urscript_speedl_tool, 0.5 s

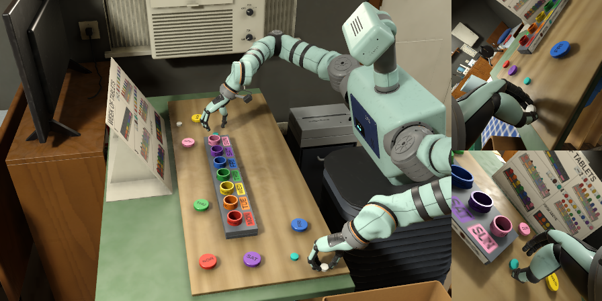R -42 822 1313, 2 100 0, -97 2 -26, 37, tips 13 14 105, 18 64 105, 4 64 105. L 231 850 732, 1 100 0, 100 -1 -9, 14, tips 12 -27 104, 17 -53 105, 3 -54 105. Base. Camera 871, -1 57 82, 100 1 0

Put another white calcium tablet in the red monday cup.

speedl(in_tool([0.000, 0.002, 0.013, 0.00, 0.00, 0.00]), a=5) # right
rq_move(137) # right
set_thumb([0.000, 0.000, 0.000]) # right
set_index([0.000, 0.000, 0.000]) # right
set_middle([0.000, 0.000, 0.000]) # right
speedl(in_tool([0.010, -0.020, -0.079, 0.00, 0.00, -0.02]), a=5) # left
rq_move(255) # left
set_thumb([-0.001, 0.004, 0.000]) # left
set_index([0.000, 0.000, 0.000]) # left
set_middle([0.000, 0.000, 0.000]) # left
set_base([0.000, 0.000, 0.000])
